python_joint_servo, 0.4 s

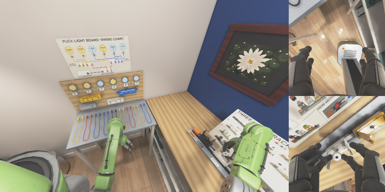R joints 33 1 69 36 130 134 -80, 480 -456 116, -1 0 -100, -100 4 1, 73, tips 18 -48 147, 18 41 148, -18 18 148, -18 -19 148. L joints 8 -28 52 92 67 -156 148, 390 243 78, 0 0 -100, 0 -100 0, 126, tips 18 74 147, 18 -74 147, -18 -74 147, -18 74 147. Torso joints 771. Base. Camera 117 17 790, 77 17 -62, 22 -98 0
right.servo_j([0.570, 0.012, 1.198, 0.628, 2.271, 2.334, -1.396])
right.gripper.move(0.073)
right.move_thumb(0.018, -0.048, 0.147)
right.move_index(0.018, 0.041, 0.148)
right.move_middle(-0.018, 0.018, 0.148)
right.move_ring(-0.018, -0.019, 0.148)
left.servo_j([0.146, -0.488, 0.899, 1.612, 1.165, -2.720, 2.587])
left.gripper.move(0.126)
left.move_thumb(0.018, 0.074, 0.147)
left.move_index(0.018, -0.074, 0.147)
left.move_middle(-0.018, -0.074, 0.147)
left.move_ring(-0.018, 0.074, 0.147)
torso.move(0.771)
base.move(0.000, 0.000, 0.000)

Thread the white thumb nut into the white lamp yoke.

right.servo_j([0.578, -0.001, 1.187, 0.651, 2.293, 2.316, -1.379])
right.move_index(0.018, 0.041, 0.149)
right.move_middle(-0.018, 0.013, 0.147)
right.move_ring(-0.018, -0.014, 0.146)
